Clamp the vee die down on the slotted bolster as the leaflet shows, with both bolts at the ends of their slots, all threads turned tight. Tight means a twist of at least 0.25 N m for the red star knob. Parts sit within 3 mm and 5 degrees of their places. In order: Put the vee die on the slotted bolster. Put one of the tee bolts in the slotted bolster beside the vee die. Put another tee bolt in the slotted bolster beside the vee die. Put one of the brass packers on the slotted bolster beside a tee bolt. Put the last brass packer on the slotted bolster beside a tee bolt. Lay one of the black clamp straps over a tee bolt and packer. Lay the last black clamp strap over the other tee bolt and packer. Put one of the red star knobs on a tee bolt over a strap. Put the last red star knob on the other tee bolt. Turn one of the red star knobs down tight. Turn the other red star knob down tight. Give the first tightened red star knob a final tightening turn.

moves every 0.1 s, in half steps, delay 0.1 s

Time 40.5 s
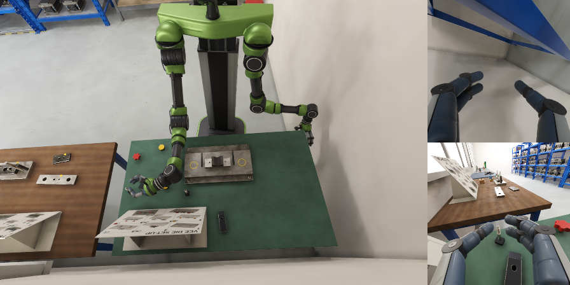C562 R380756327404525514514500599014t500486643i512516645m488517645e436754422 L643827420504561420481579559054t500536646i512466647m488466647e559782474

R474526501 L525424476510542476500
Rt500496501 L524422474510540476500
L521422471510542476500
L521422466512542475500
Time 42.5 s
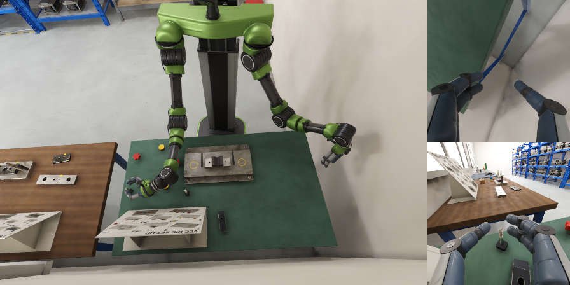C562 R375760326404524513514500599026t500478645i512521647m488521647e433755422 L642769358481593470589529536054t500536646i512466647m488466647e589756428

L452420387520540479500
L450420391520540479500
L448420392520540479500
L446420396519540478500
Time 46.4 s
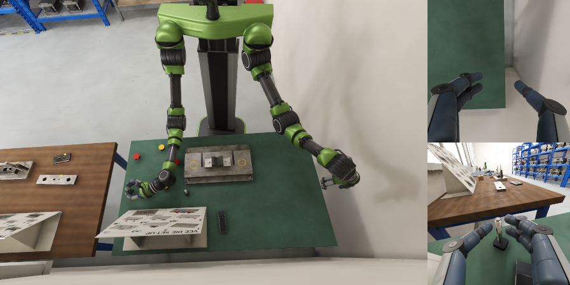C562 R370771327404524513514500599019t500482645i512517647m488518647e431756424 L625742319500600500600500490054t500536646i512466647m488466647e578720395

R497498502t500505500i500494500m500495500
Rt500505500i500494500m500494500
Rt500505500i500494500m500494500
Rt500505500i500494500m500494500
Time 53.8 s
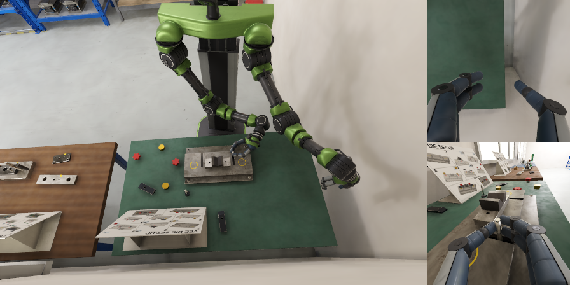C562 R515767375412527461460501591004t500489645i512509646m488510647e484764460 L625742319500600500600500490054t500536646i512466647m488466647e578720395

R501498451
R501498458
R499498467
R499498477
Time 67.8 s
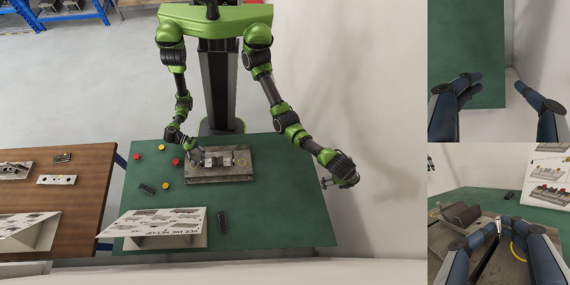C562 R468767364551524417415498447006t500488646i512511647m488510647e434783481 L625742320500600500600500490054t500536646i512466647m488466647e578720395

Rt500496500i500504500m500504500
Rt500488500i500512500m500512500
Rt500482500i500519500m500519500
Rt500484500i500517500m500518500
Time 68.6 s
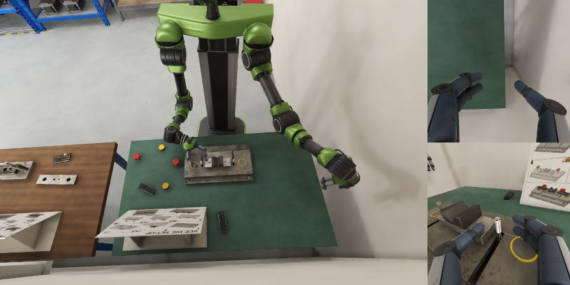C562 R468767364551524417415498447049t500466646i512532647m488533647e434783481 L625742319500600500600500490054t500536646i512466647m488466647e578720395

hold
R496496505
R486486522
R473472538500502500500
R448456545505512504500
R431444540512524507500
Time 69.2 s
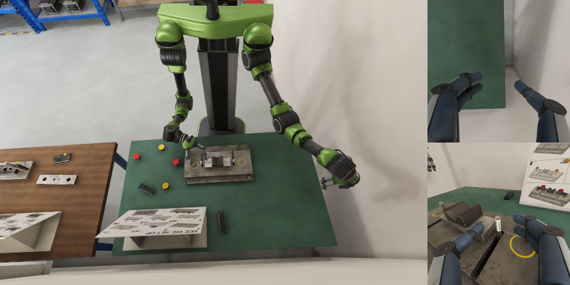C562 R466765366551524417415498447049t500466646i512533647m488533647e434783483 L625742319500600500600500490054t500536646i512466647m488466647e578720395

R420450518517534508500
R422464495520540508500
R426482473521542510500
R431494460523544509500
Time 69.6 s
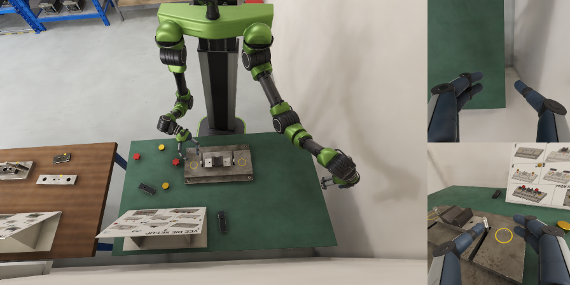C562 R454758370536532413408498461050t500466646i512533647m488533647e434783484 L625742320500600500600500490054t500536646i512466647m488466647e578720395

R434500453523544509500
R436502449523544509500
R440506447521544510500
R440508444521546510500
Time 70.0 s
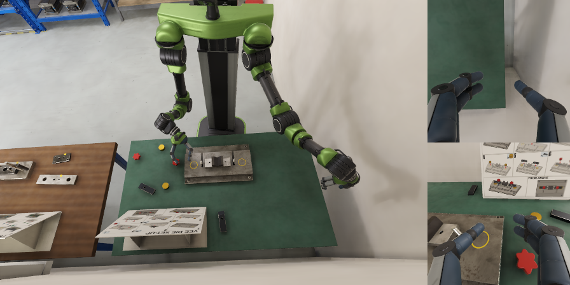C562 R443758362513545412401497484050t500466646i512533647m488533647e433782477 L625742319500600500600500490054t500536646i512466647m488466647e578720395

R442510443521546510500
R442510443523546509500
R443512442521544510500
R443516442521544510500
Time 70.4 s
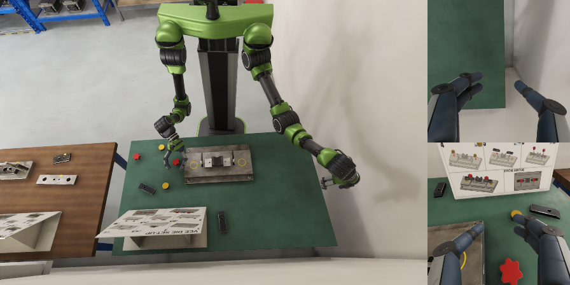C562 R433760353489556418401492508050t500466646i512533647m488533647e432780467 L625742319500600500600500490054t500536646i512466647m488466647e578720395

R444524439520544508500
R446530442517540508500
R458536453513530505500
R473538468
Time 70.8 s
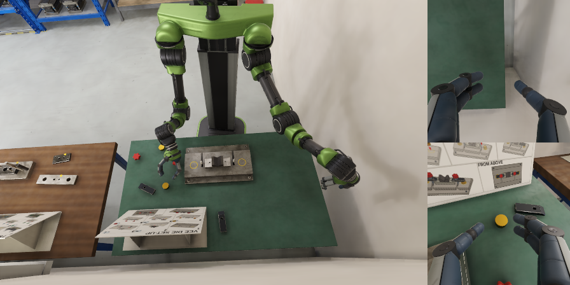C562 R424764343467564430406485530050t500466646i512533647m488533647e432777456 L625742319500600500600500490054t500536646i512466647m488466647e578720395

R486528483
hold
R497504499
hold
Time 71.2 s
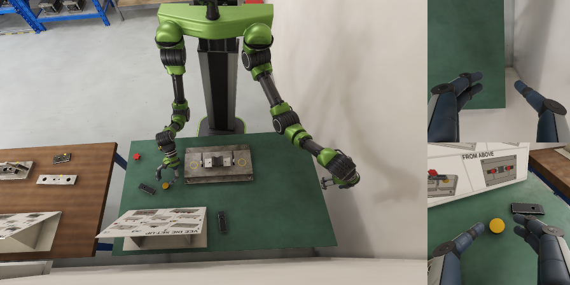C562 R420769338461566435409482537050t500466646i512533647m488533647e432776454 L625742319500600500600500490054t500536646i512466647m488466647e578720395

hold
R497514495
R493530490
R490544485
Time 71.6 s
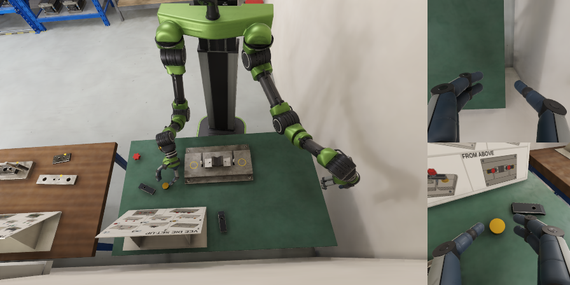C562 R420770338461566435409482537050t500466646i512533647m488533647e432776454 L625742320500600500600500490054t500536646i512466647m488466647e578720395

R490546485
R491542487
R492534488
hold
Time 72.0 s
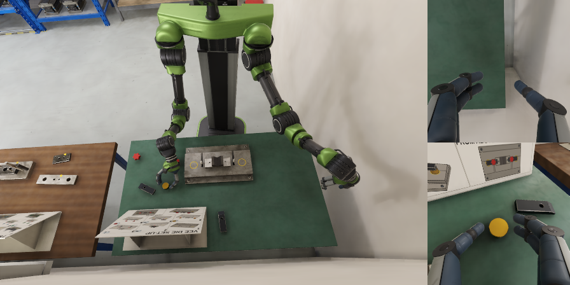C562 R419777335462566435409482536050t500466646i512533647m488533647e432776455 L625742319500600500600500490054t500536646i512466647m488466647e578720395

R496510498
hold
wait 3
Rt500509500i500491500m500491500
Rt500512500i500487500m500487500
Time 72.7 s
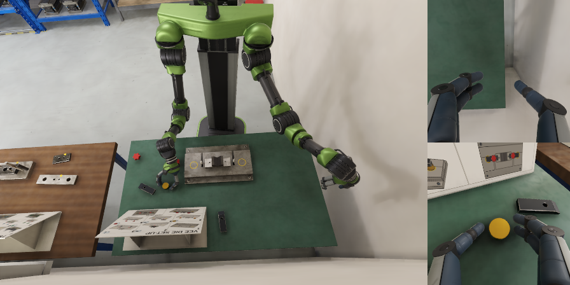C562 R419779334462566435409483536049t500466646i512533647m488533647e432776455 L625742320500600500600500490054t500536646i512466647m488466647e578720395

Rt500513500i500487500m500487500
Rt500503499i500497499m500497499
Rt500507497i500495498m500495498
Rt500512496i500493497m500491497
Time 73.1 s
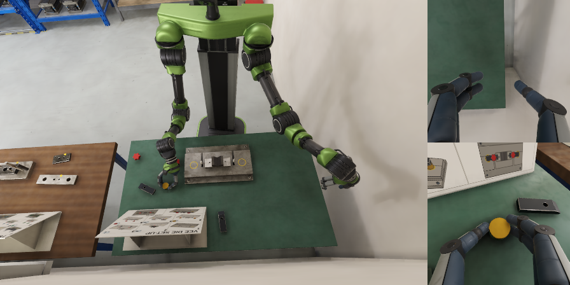C562 R419780334462566435409482536029t500476646i512521647m488524647e432776455 L625742319500600500600500490054t500536646i512466647m488466647e578720395

Rt500514495i500491497m500488496
Rt500512496
Rt500512496i500496499m500484495
hold
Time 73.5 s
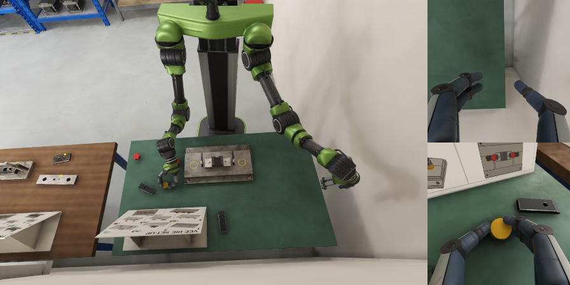C562 R418780334462566435409482536023t500479644i512515645m488525647e432776455 L625742319500600500600500490054t500536646i512466647m488466647e578720395

hold
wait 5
R497486502
R496468501
R506442505500504500500
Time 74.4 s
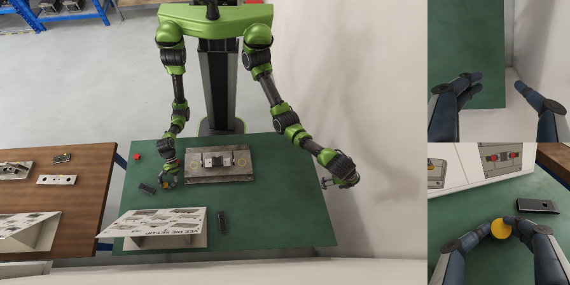C562 R418779334462566435409482536023t500480644i512515645m488525647e432776455 L625742319500600500600500490054t500536646i512466647m488466647e578720395

R526422514500512500500
R552416527502522499500
R579428541502532499500
R593444551502540499500
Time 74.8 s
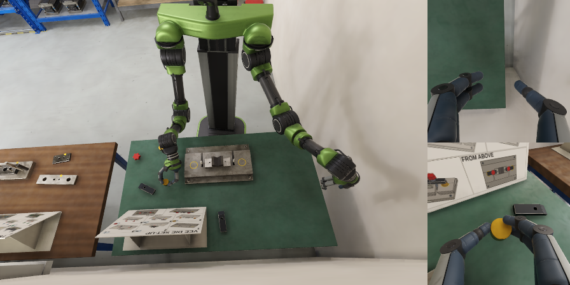C562 R423768336457566438411482543023t500480644i512515645m488525647e433775451 L625742319500600500600500490054t500536646i512466647m488466647e578720395

R599456556500544500500
R595464558500546500500
R593472562500546500500
R590482564498546501500
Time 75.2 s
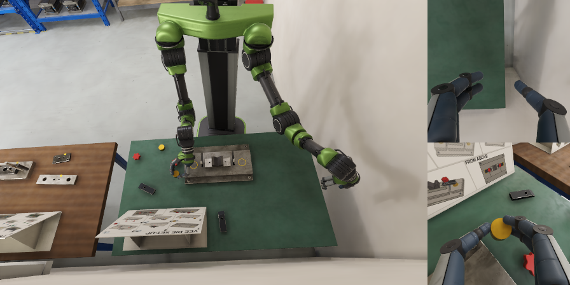C562 R438761345444567451424482563023t500480644i512515645m488525647e442774451 L625742319500600500600500490054t500536646i512466647m488466647e578720395

R592490571498546501500
R585502571498540501500
R572516567498532501500
R549530551498520501500
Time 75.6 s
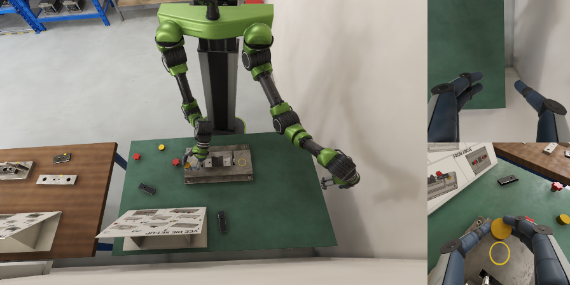C562 R453760356433566465441482579023t500480644i512515645m488525647e451773452 L625742319500600500600500490054t500536646i512466647m488466647e578720395

R526540531
R509536513500504500500
hold
R499508503
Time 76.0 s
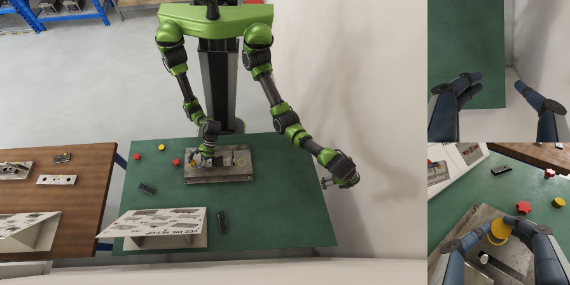C562 R457766361431565469447482583023t500480644i512515645m488525647e453775456 L625742320500600500600500490054t500536646i512466647m488466647e578720395

Rt500511497i500497499m500483494
hold
hold
hold
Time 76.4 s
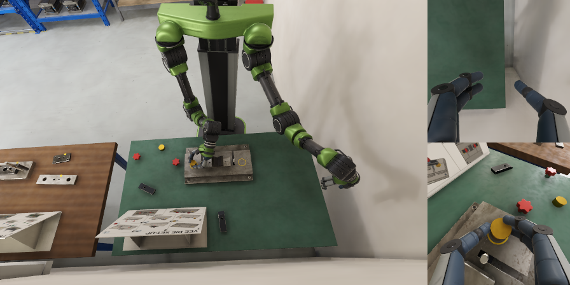C562 R458766361431566470447482583023t500479645i512515645m488524647e453775456 L625742319500600500600500490054t500536646i512466647m488466647e578720395

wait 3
R498500501501500502500
R500504500503500505500
R502506499503502508500
R502508499
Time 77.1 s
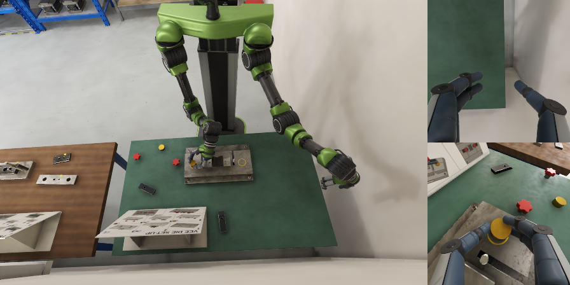C562 R458767361430565470447481583023t500479645i512515645m488524647e453775456 L625742319500600500600500490054t500536646i512466647m488466647e578720395

R501510502
R499510503500500500500
R498512504
R497510502
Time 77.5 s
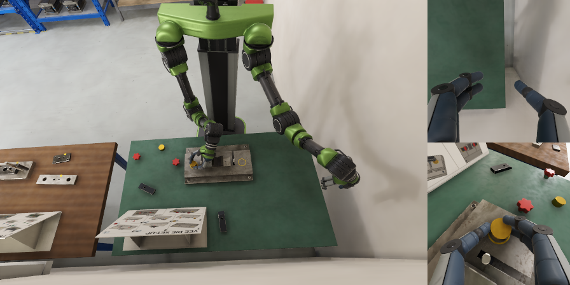C562 R458769361428564471448479583023t500479645i512515645m488524647e454775456 L625742319500600500600500490054t500536646i512466647m488466647e578720395

R497508502
R498504501
hold
R498498501
hold
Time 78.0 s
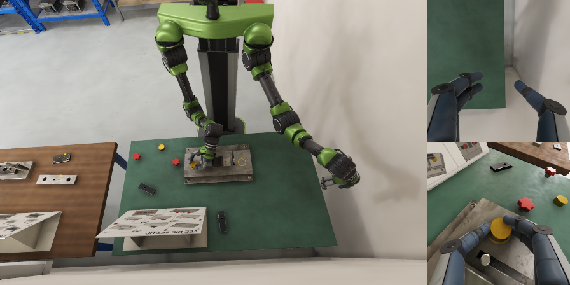C562 R458770361429564471448479583023t500479645i512515645m488524646e453775457 L625742320500600500600500490054t500536646i512466647m488466647e578720395

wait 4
Rt500510497i500498500
Rt500505499i500499500m500492498
Rt500499500i500501500m500501500
Rt500498500i500502500m500502500
Rt500497500i500503500m500503500
Rt500497500i500505500m500503500
Rt500491500i500512501m500508500
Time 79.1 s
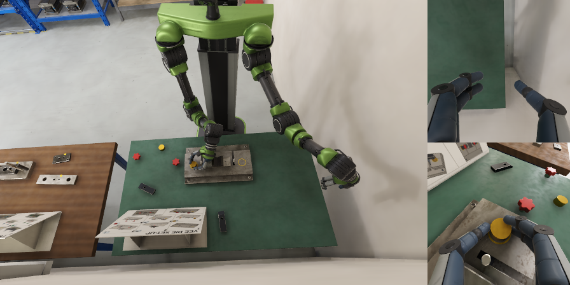C562 R458770361429564471448479583028t500477645i512517645m488527647e453775457 L625742319500600500600500490054t500536646i512466647m488466647e578720395

Rt500487500i500514501m500507500
Rt500487500i500512501m500504500
Rt500489500
Rt500491501
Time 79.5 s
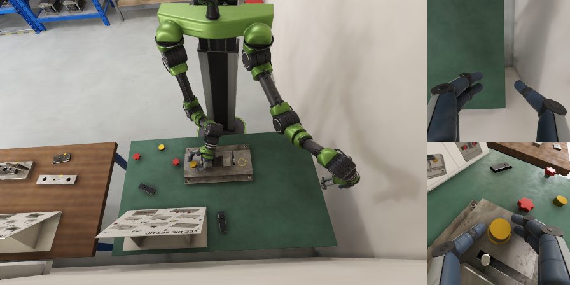C562 R458769361429564471448480583048t500467645i512530646m488533647e453775457 L625742320500600500600500490054t500536646i512466647m488466647e578720395

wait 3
Rt500496501i500501501
R503490505
R508468509t500497501
R494440509500504500500
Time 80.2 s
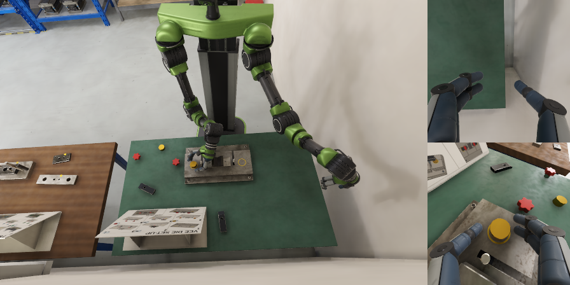C562 R458769361429564471448480583054t500462646i512533647m488533647e453775457 L625742320500600500600500490054t500536646i512466647m488466647e578720395

R466416506499512498500t500503500
R433422519498518497500t500505500
R404448541498524497500
R391478564498528497500
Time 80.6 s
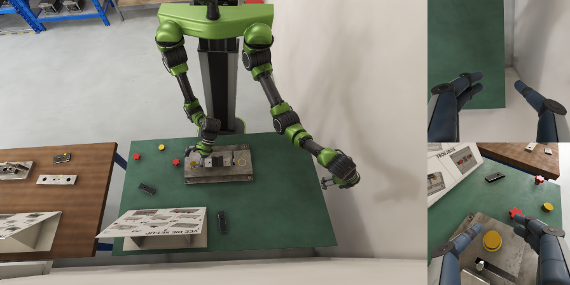C562 R452757363428564475453481586052t500464646i512533647m488533647e455773452 L625742319500600500600500490054t500536646i512466647m488466647e578720395

R385500581499530498500
R388514588499530498500
R392522593499528498500
R395526594499528498500
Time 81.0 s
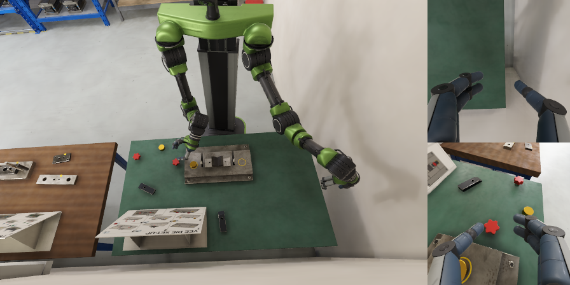C562 R434757375426565486467482593051t500465646i512533647m488533647e448776457 L625742320500600500600500490054t500536646i512466647m488466647e578720395

R395530591500526500500
R401534585500526500500
R410538574500522500500
R429540556500516500500
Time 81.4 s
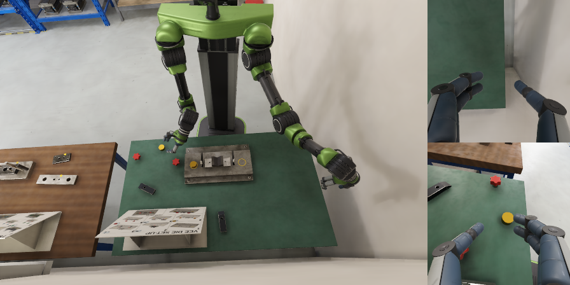C562 R418762390425566496480483597051t500465646i512533647m488533647e441781469 L625742320500600500600500490054t500536646i512466647m488466647e578720395

R449542532
R469536514
hold
hold
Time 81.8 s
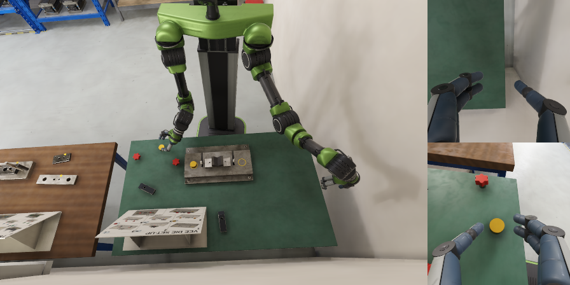C562 R410769395425566500485483597051t500465646i512533647m488533647e437782478 L625742320500600500600500490054t500536646i512466647m488466647e578720395

hold
hold
R497502502
R491514501500502500500
R486528500
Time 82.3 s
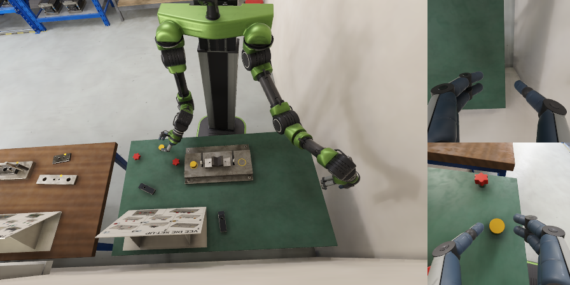C562 R409769395425566500485483597051t500465646i512533647m488533647e437782479 L625742319500600500600500490054t500536646i512466647m488466647e578720395

R480540499
R477546499
R480542499
R483534500
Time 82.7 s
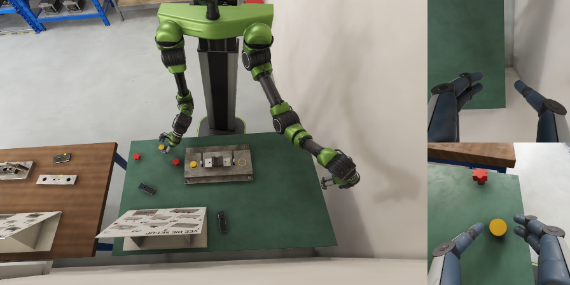C562 R407775394425566501486482597051t500465646i512533647m488533647e436783482 L625742319500600500600500490054t500536646i512466647m488466647e578720395

R490522500
R494512502
hold
hold
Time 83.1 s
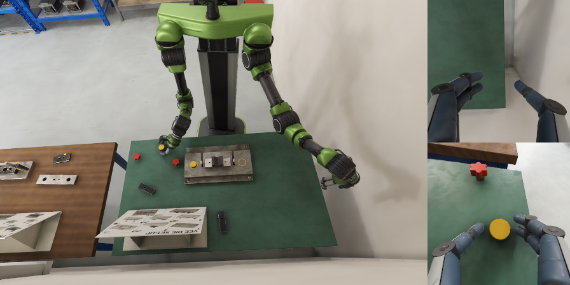C562 R405779394425566501486483598050t500466646i512533647m488533647e436783485 L625742320500600500600500490054t500536646i512466647m488466647e578720395

Rt500505500i500495500m500496500
Rt500513500i500487500m500488500
R497500502m500488500
Ri500493500m500492500
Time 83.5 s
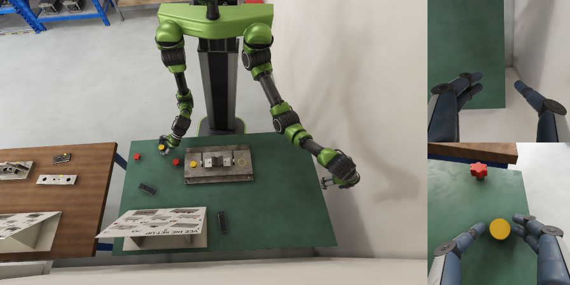C562 R405779394425566501486483598042t500470646i512529647m488530647e436783485 L625742320500600500600500490054t500536646i512466647m488466647e578720395

Rt500505498i500496499m500496499
Rt500509497i500494498m500493498
Rt500514494i500491496m500489496
Ri500492497m500488496
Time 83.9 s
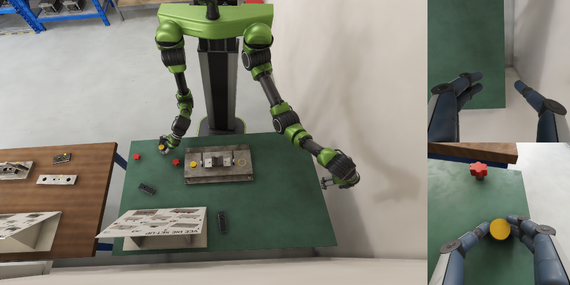C562 R405780394425566501486482597027t500478645i512520646m488524647e436783485 L625742319500600500600500490054t500536646i512466647m488466647e578720395

Rt500513496i500493498m500485496
Rt500511497i500496500m500483495
Ri500496499m500482495
hold
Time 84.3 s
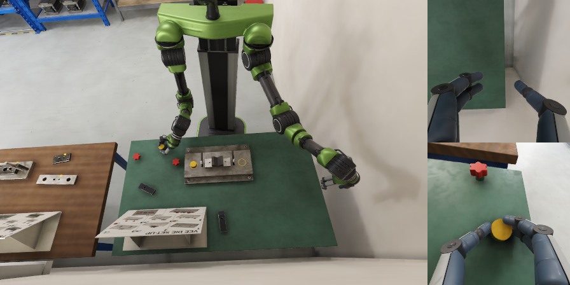C562 R405780394425566501486482597023t500480644i512515645m488526647e436783485 L625742319500600500600500490054t500536646i512466647m488466647e578720395

hold
hold
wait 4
R498496501
R497476502
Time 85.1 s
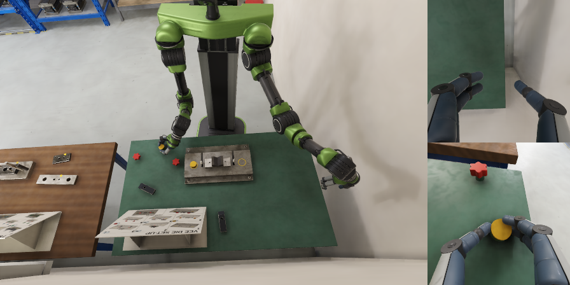C562 R405780394425566501486482597022t500480645i512514645m488525647e436783485 L625742319500600500600500490054t500536646i512466647m488466647e578720395

R501452502
R526430499500494500500
R562420494499486498500
R595426491499476498500
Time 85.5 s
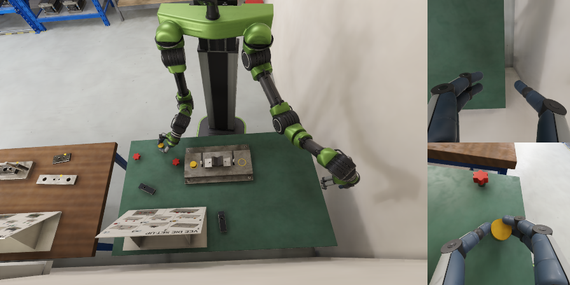C562 R407772394425566500485483597022t500480645i512514645m488525647e436783482 L625742319500600500600500490054t500536646i512466647m488466647e578720395

R619442489501470497500
R631458490501468497500
R637468489501466497500
R640474489501466497500
